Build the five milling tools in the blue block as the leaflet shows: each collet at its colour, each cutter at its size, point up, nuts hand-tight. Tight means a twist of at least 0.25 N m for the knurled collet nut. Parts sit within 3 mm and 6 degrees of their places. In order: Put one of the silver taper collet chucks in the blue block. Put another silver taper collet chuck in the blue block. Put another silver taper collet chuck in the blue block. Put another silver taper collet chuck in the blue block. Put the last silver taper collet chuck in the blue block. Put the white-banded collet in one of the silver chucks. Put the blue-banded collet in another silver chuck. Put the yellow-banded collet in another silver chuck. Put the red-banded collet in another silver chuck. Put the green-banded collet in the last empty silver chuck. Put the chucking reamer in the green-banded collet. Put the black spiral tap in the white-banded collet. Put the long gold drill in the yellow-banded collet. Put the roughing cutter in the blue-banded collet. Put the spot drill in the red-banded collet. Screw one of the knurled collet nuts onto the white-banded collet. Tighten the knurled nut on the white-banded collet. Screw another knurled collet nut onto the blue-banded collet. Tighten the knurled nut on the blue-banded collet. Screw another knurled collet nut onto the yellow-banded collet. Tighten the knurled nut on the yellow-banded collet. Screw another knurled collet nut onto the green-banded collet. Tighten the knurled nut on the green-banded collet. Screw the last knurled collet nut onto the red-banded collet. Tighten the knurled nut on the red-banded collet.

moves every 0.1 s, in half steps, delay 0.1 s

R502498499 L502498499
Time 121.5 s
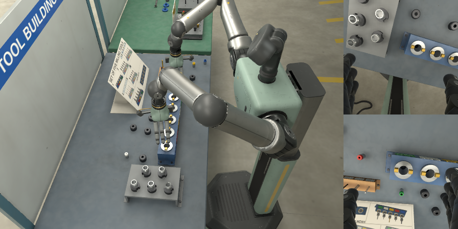C550 R494781560501600499510499401126t500425645i523574647m500574647r477574647e554683594 L476759449501600499490501599126t500576645i523426647m500426647r477426647e520666390

R502494499 L502494499
R502482499e496484499 L503484497e498486501
R502468499e496468499 L505470497e498470501
R503456497e496458499 L505456497e499460504
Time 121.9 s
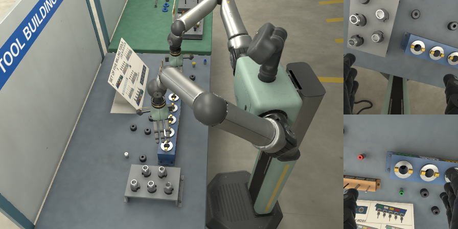C550 R494777560501600499510499401126t500425645i523574647m500574647r477574647e554679594 L476756449501600499490501599126t500576645i523426647m500426647r477426647e521663390

R505446497e500454498 L502446499e501456504
R504446499e500452498 L502446499e501456504
R502454499e497456497 L502456499e499460504
R502458499e494460499 L502460499e497462503
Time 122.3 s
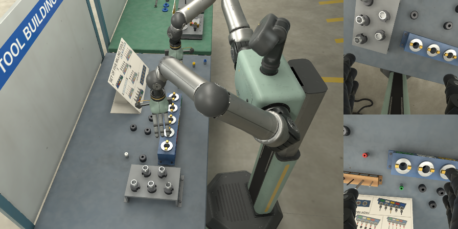C550 R494768560501600499510499401126t500425645i523574647m500574647r477574647e555672594 L476746449501600499490501599126t500576645i523426647m500426647r477426647e521655390

R502458499e496460499 L502458499e497460503
R502458499e496458499 L503458497e498460501
R503456497e496456499 L503458497e498460501
R503456497e496458499 L503458497e499460504
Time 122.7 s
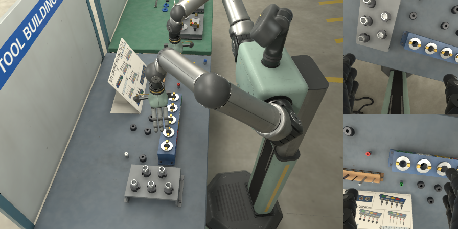C550 R494759560501600499510499401126t500425645i523574647m500574647r477574647e555663594 L476737449501600499490501599126t500576645i523426647m500426647r477426647e521646390

R503458497e496460499 L502458499e499462504
R502468499e494464501 L502468499e495466503
R502480499e492474500 L502482499e493476502
R502494499
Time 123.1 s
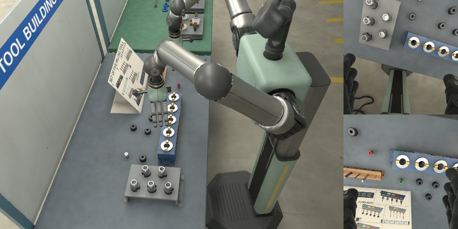C550 R494751560501600499510499401126t500425645i523574647m500574647r477574647e555654594 L476729449501600499490501599126t500576645i523426647m500426647r477426647e521638390

hold
hold
hold
hold
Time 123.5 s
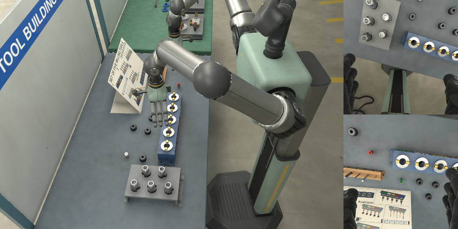C550 R494751560501600499510499401126t500425645i523574647m500574647r477574647e554653594 L476730449501600499490501599126t500576645i523426647m500426647r477426647e520636390

Lr500498499
Lr500490495
Lr500486493
Lr500480489
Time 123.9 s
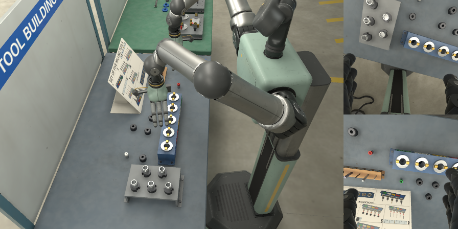C550 R494751560501600499510499401126t500425645i523574647m500574647r477574647e554653594 L476729449501600499490501599126t500576645i523426647m500426647r477421644e521636390

Lr500485491
Lr500487491
Lr500491492
hold
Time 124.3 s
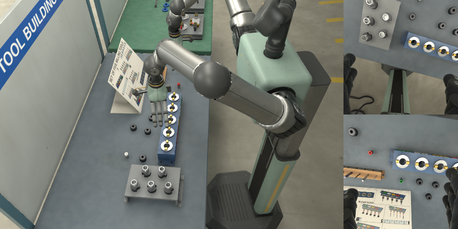C550 R494751560501600499510499401126t500425645i523574647m500574647r477574647e554653594 L476729449501600499490501599126t500576645i523426647m500426647r477402633e521636390

Lr500496497
L497512489t500496500i500504500m500504500
L485532476500498500500t500493500i500508500m500508500
L473556460500494500500t500490500i500510500m500510500
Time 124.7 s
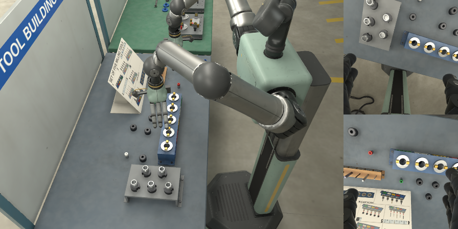C550 R494751560501600499510499401126t500425645i523574647m500574647r477574647e554653594 L475733447501600499489501599124t500572645i523430647m500430647r477397629e519638389

L461574447502492500500t500489500i500510500m500510500
L456584442501492502500t500491500i500510500m500510500
L456586442500490502500t500492500i500511500m500511500
L458584445500490502500t500494500i500511500m500511500
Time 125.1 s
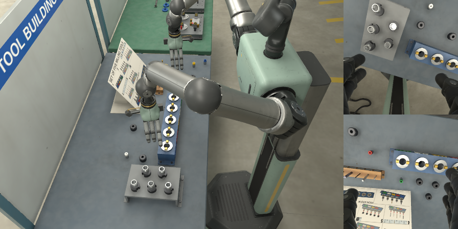C550 R494751560501600499510499401126t500425645i523574647m500574647r477574647e554653594 L466748437501600500484500599103t500562646i523441647m500441647r477397629e514646385

L458584445501488502500t500494500i500511500m500511500
L458582445501488502500t500493499i500511500m500511500e472566479
L457584440500490502500t500493499i500511500m500511500e472574481
L457586440500490502500t500492499i500511500m500511500e474580481
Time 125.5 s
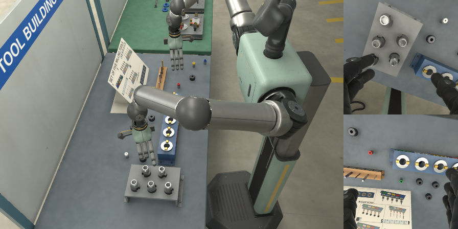C550 R494751560501600499510499401126t500425645i523574647m500574647r477574647e554653594 L457767426501600500476500597083t500555645i523454647m500454647r477397629e508658381

L458586443500490502500t500491500i500512500m500512500e477582486
L461588447500490502500t500490500i500512500m500512500e480586491
L464590452501492502500t500490500i500512500m500512500e482588498
L474582463501494502500t500490500i500505500m500505500
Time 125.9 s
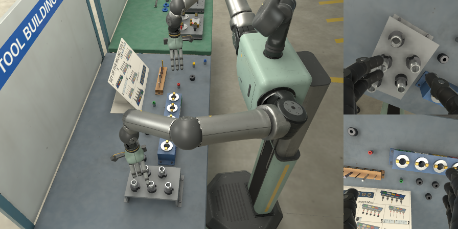C550 R494751560501600499510499401126t500425645i523574647m500574647r477574647e554653594 L447786414501600500469500595060t500546645i523468647m500468647r477397629e503676377

L487564478500496502500t500490500i500505500m500505500
L494538490t500489500e494538509
L501516496t500489500
Lt500492498i500508498m500508498r500501501
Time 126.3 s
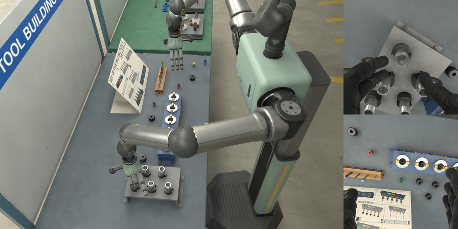C550 R494751560501600499510499401126t500425645i523574647m500574647r477574647e554653594 L444799410500600500467500594043t500535645i523474647m500474647r477397629e501688378

Lt500499500i500500499m500500499r500501500
Lt500498500i500499500m500499500
Lt500498501r500500499
Lr500496496
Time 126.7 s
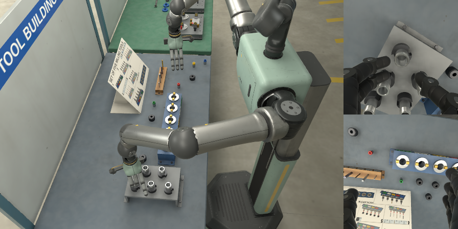C550 R494751560501600499510499401126t500425645i523574647m500574647r477574647e554653594 L444799410500600500467500594036t500529645i523475646m500475646r477401633e502688378

L502496499t500498500r500496496
hold
hold
L503500497
L501516496
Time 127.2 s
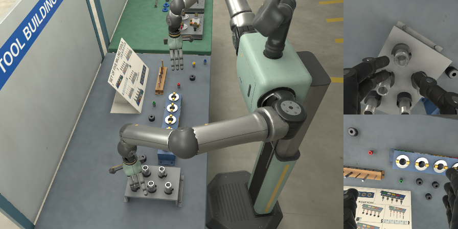C550 R494751560501600499510499401126t500425645i523574647m500574647r477574647e554653594 L444798410500600500467500594035t500528645i523475647m500475647r477402633e502688378

L499534498r500496496
L498546500
L500548498
L503540497e500542508
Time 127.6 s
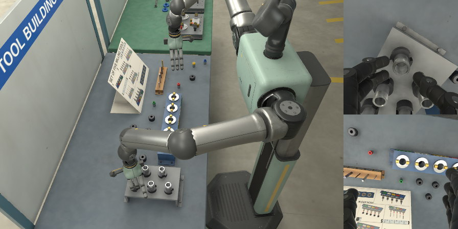C550 R494751560501600499510499401126t500425645i523574647m500574647r477574647e554653594 L443806410500600500467500594035t500528645i523475647m500475647r477402633e501693380

L502528499r500496496e501538506
L505514497
hold
hold
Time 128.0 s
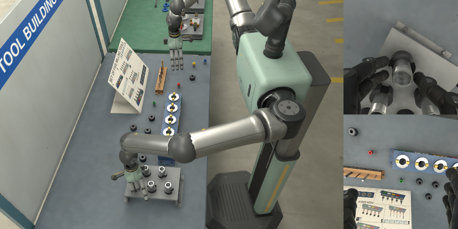C550 R494751560501600499510499401126t500425645i523574647m500574647r477574647e554653594 L444812409500600500467500594035t500528645i523475647m500475647r477402633e501699380

Lr500494494
Lt500498500i500502500m500502500r500495496
Lt500495500i500505500m500505500
Lt500491500i500508500m500508500
Lt500489500i500511500m500511500
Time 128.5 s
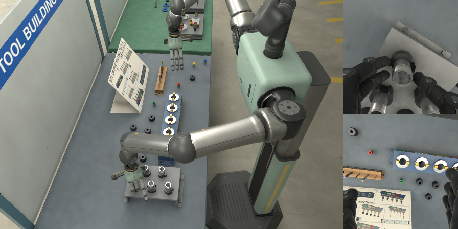C550 R494751560501600499510499401126t500425645i523574647m500574647r477574647e554653594 L444811410500600500467500594032t500526645i523476647m500476647r477399631e501699380

Lt500491500i500508500m500508500
Lt500493497i500504498m500504498r500501501
Lt500482491i500511494m500513493r500504503
Lt500471484i500519490m500523489r500507506
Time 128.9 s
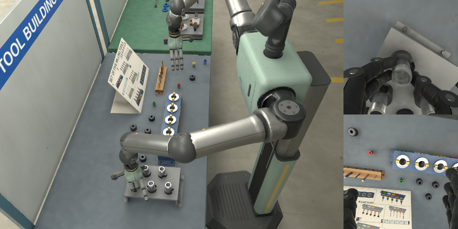C550 R494751560501600499510499401126t500425645i523574647m500574647r477574647e554653594 L444811410500600500467500594020t500520646i523485646m500482647r477398629e501699380

L502494499t500471484i500519491m500524489
L502472499t500473486m500524490r500506505
L500444498t500477488i500516493m500522491r500506505
L500416498t500476488i500517493m500523491r500507505
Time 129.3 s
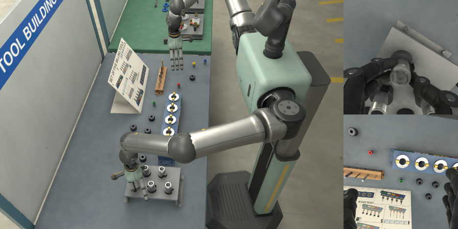C550 R494751560501600499510499401126t500425645i523574647m500574647r477574647e554653594 L443808410500600500467500594016t500517643i523487645m500483646r477405636e501696379

L506396499500502500500t500473486i500519492m500525489
L510390509500510500500t500472485i500521491m500526488
L518396521500518500500r500503502
L532416545500526498500r500503502
